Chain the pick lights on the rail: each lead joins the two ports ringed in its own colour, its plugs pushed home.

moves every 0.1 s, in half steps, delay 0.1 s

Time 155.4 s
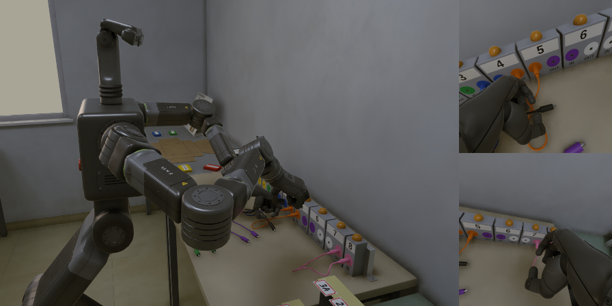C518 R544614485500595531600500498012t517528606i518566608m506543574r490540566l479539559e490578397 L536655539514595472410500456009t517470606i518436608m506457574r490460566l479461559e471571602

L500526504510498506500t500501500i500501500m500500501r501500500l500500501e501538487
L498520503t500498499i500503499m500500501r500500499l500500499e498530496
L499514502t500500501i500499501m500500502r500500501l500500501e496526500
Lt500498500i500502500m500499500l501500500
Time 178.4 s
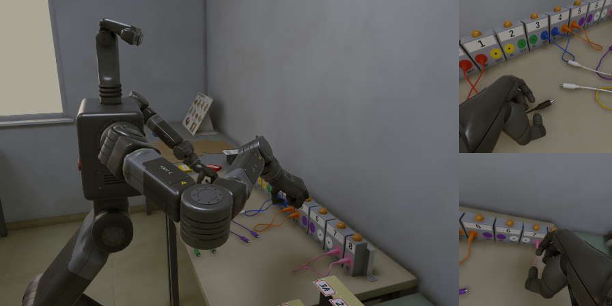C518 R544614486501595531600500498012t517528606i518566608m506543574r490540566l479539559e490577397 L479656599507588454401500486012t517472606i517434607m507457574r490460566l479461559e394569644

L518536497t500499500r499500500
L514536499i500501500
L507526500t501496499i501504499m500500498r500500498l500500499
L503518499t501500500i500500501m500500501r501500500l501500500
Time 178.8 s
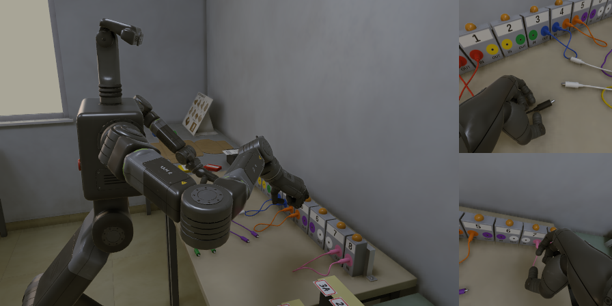C518 R544614486501595531600500498012t517528606i518566608m506543574r490540566l479539559e490577397 L482662599507588454401500485009t517470606i518436607m507457574r490460566l479461559e398573644

L500508500t501497499i501503499m499500500r500500499l501500499
Lt500494498i501506498m500500497r500500497l500500497
Lt500492497i501508497l500500497
Lt500493498m500500497r500500497
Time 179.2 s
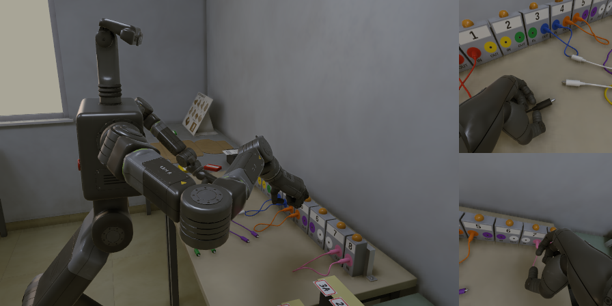C518 R543614486501595531600500498012t517528606i518566608m506543574r490540566l479539559e490577397 L483664598507588453401501485003t519466604i519440606m506457572r490460564l479461558e399575644

Lt499497500i500503500m500500497r500500497l501499498
Lt499498500i500502500m500500497l501499498
Lt500496499i501504499m500500497r500500497l500499498
Lm500500497l500500498
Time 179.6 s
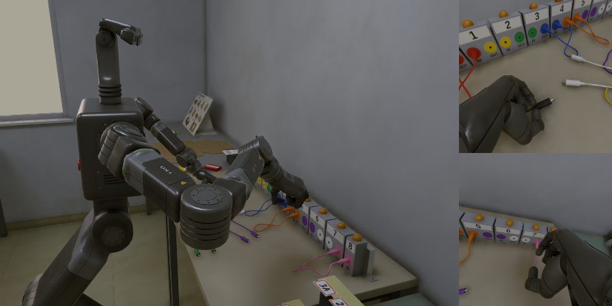C518 R543614486501595531600500498012t517528606i518566608m506543574r490540566l479539559e490577397 L483664598508588454401501485000t518464605i519442606m506456568r490460560l479460555e399575644

Lt500494498i501506498m500500497r500499497l500500498
L500496504l500499498
L501484510t500493498m500499498
L503468523501490503500t500493497i501506497r499499499l500499499
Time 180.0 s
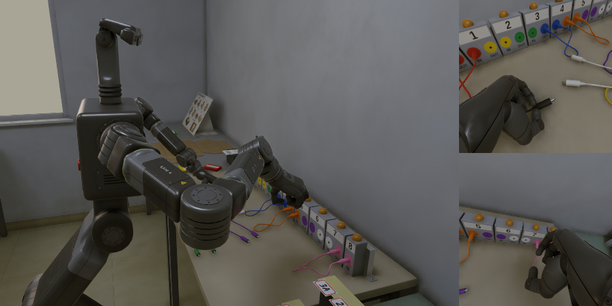C518 R543614486501595531600500498012t517528606i518566608m506543574r490540566l479539559e490577397 L483664598507588454401500485000t518464605i519442607m506456564r490459557l479459552e399575644

L505456538501476503500t500495498i501505498m500499499
L506454557501458503500t500498499i500503499r499498499
L510454573501444503500m500500501r500499500l500500501
L513458587502434504500r500500501
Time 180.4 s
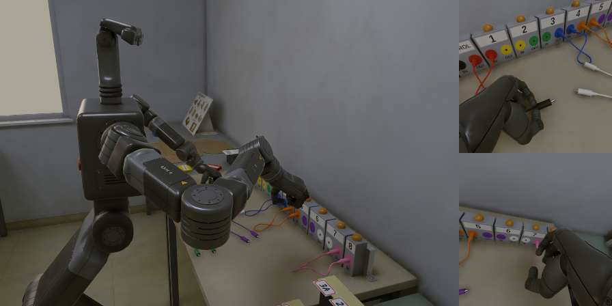C518 R544614486501595531600500498012t517528606i518566608m506543574r490540566l479539559e490577397 L484657605512589455404499471000t518464606i518442607m506455563r490458556l478458551e393572644

L515466591502432504500t501497498i501504498
L515474591501432503500m500500501
L518482590501432503500t501496498
L519486593501430503500t500496499m500500499r500499499
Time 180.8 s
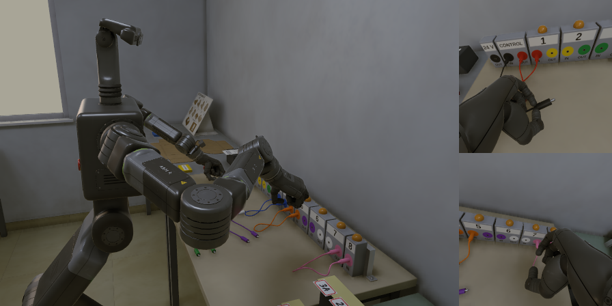C518 R543614486501595531600500498012t517528606i518566608m506543574r490540566l479539559e490577397 L487650623528589465426497433000t518464606i519442607m506455564r490458557l478458552e387572644

L518490590500432504500m500500499r500499500
L519494588500432504500t500496498
L520496587500432504500t501495497i501505497r500500499l501500499e550510502
L521502585500430504500t501494497i501506497e560510501
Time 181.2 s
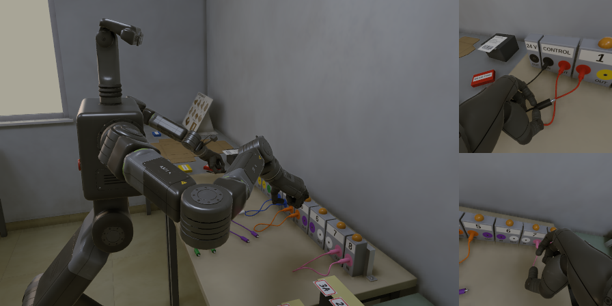C518 R544614486501595531600500498012t517528606i518566608m506543574r490540566l479539559e490577397 L491648641539590480463495407000t518464606i519442608m506455564r490457557l478458552e392573644

L522506583498432503500t500493497
L522512572499436502500t500492496i501507496m500500499
L522514560499442502500
L520518545499452502500
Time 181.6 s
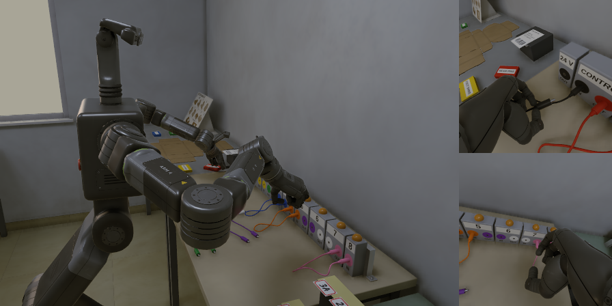C518 R544614486501595531600500498012t517528606i518566608m506543574r490540566l479539559e490577397 L495650658542591497508493401000t518463606i518442608m506455563r490457556l478458551e404576644

L516520531499468502500
L510518518501482503500t501495498i501506497
Lt501497499i501504498
Lm500500501r500500501l500500501
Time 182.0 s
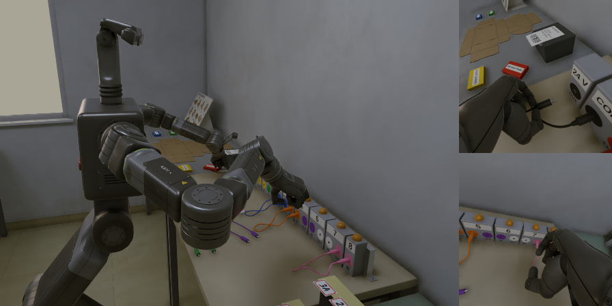C518 R544614486501595531600500498012t517528606i518566608m506543574r490540566l479539559e490577397 L498654666540591507532493406000t518463606i518442608m506455563r490457556l478458551e414580642

Lm500500502
Lr500500501
hold
hold
L517496506496500511500
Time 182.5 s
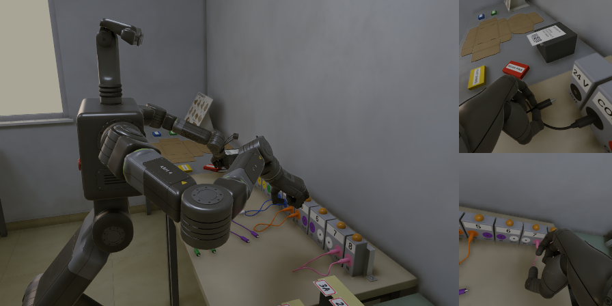C518 R544614486501595531600500498012t517528606i518566608m506543574r490540566l479539559e490577397 L498654666540591507533493406000t518464606i519443608m506455565r490457557l478458552e414581642

L535492512492502521500
L544490512493502519500t500496498l501501501
L538494511
L528496508
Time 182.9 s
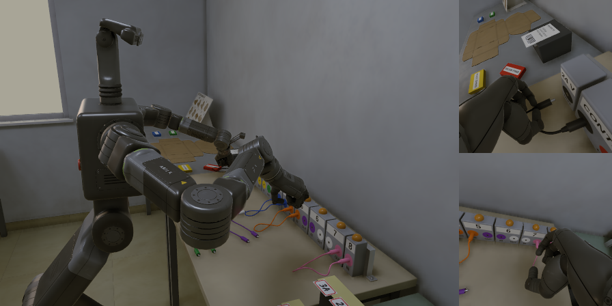C518 R544614486501595531600500498012t517528606i518566608m506543574r490540566l479539559e490577397 L503653668531595504533493406000t518464606i519442608m506455565r490457557l478459552e422581640

L517498506
L511498504
L510498503
L512496503
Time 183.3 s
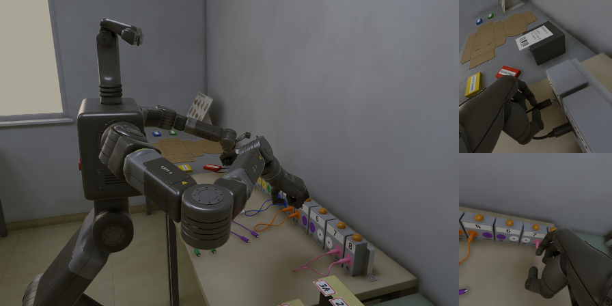C518 R544614486501595531600500498012t517528606i518566608m506543574r490540566l479539559e490577397 L508653669530595503533493406000t518464606i519442608m506455565r490458558l479459553e427582638

L515496502
L518494501t501496498
L521494501t502495498i501504498l500499499e521494492
L523494500t502494497i501505497m500500499r500500499
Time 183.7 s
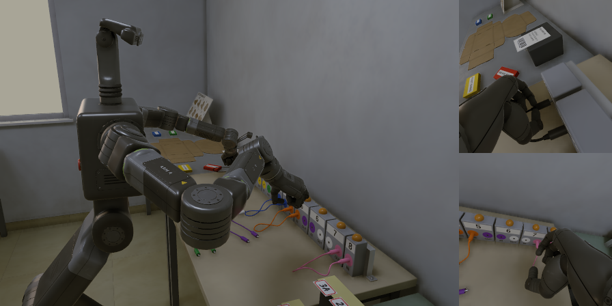C518 R544614486501595531600500498012t517528606i518566608m506543574r490540566l479539559e490577397 L510653670529596504533493406000t517463606i519443607m506455565r490458558l479459553e429582637

L525494501i501506497
Lt504492497i501507497r500499499l500500499
Lt506492496i501508496m500500499
L515496502
